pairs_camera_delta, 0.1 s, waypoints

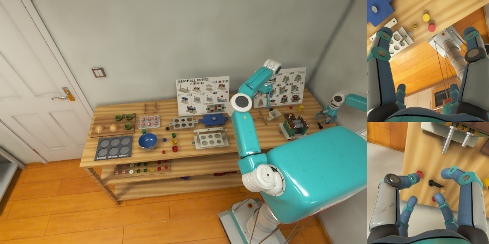R 973 -17 1360, 4 65 76, 39 -71 59, 38, tips 0 -26 123, 36 0 123, 0 25 123, -37 0 123. L 445 -132 1135, 3 65 76, 94 -27 19, 126, tips 0 73 123, 73 0 123, 0 -73 123, -73 0 123. Base. Camera 1211, -4 -65 -76

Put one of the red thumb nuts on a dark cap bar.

R: position x=+31 y=+26 z=+15 rotation rx=-1.2 ry=-16.3 rz=-19.0 grip=-13 thumb thumb_x=+0 thumb_y=+9 thumb_z=-4 index index_x=-14 index_y=+0 index_z=-4 middle middle_x=+0 middle_y=-13 middle_z=-5 ring ring_x=+14 ring_y=+0 ring_z=-4 | L: position x=+0 y=+0 z=+0 rotation rx=+0.0 ry=-0.1 rz=-0.2 | base forward=+0 left=+0 turn_left=+0.0
